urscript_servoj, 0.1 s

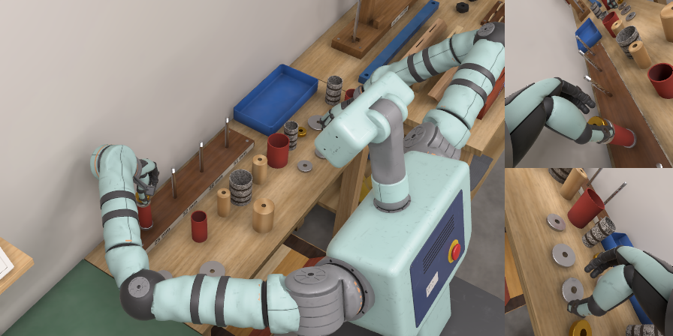R joints 59 121 -78 126 126 -16 -29, 405 -409 35, 0 0 -100, 86 50 0, 50, tips 12 8 104, 18 70 105, 3 71 105. L joints 85 51 -48 80 123 -86 -7, 618 109 132, -1 0 -100, -26 96 0, 38, tips 20 -12 105, 17 -62 106, 3 -62 105. Torso joints 132. Base. Camera -167 884 1350, 38 -58 -72, -82 -57 3
servoj([1.0215, 2.1202, -1.3619, 2.1996, 2.1949, -0.2760, -0.5088]) # right
rq_move(98) # right
set_thumb([0.012, 0.008, 0.104]) # right
set_index([0.018, 0.070, 0.105]) # right
set_middle([0.003, 0.071, 0.105]) # right
servoj([1.4790, 0.8863, -0.8380, 1.3931, 2.1466, -1.4988, -0.1206]) # left
rq_move(136) # left
set_thumb([0.020, -0.012, 0.105]) # left
set_index([0.017, -0.062, 0.106]) # left
set_middle([0.003, -0.062, 0.105]) # left
set_torso([0.132])
set_base([0.000, 0.000, 0.0000])

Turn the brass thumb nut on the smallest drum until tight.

servoj([1.0237, 2.1168, -1.3640, 2.1950, 2.1995, -0.2786, -0.5123]) # right
rq_move(97) # right
set_index([0.018, 0.071, 0.105]) # right
servoj([1.5113, 0.8287, -0.8318, 1.2342, 2.1634, -1.5349, -0.2086]) # left
rq_move(147) # left
set_thumb([0.012, -0.016, 0.105]) # left
set_index([0.017, -0.062, 0.105]) # left
set_middle([0.003, -0.063, 0.105]) # left
set_base([0.000, 0.000, -0.0003])
